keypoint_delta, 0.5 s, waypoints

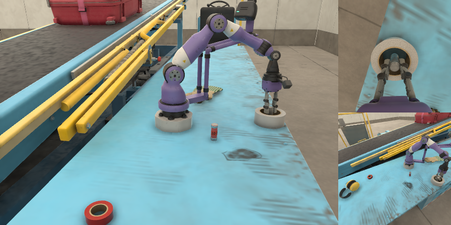R 393 379 990, 3 99 -10, -96 0 -28, 21. Camera 1186, 0 36 93, 100 1 0

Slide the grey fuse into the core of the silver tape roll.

R500509500512499503488500497
